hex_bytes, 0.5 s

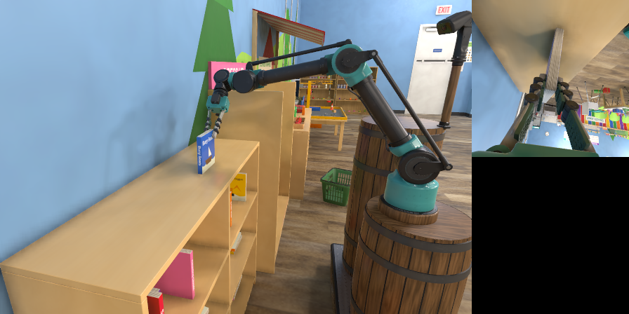R -97 249 1098, -18 74 -65, 97 1 -26, 17. Camera 1276, 0 30 95, 100 0 0

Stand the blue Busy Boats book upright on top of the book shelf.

8097F180F7F98178047DA
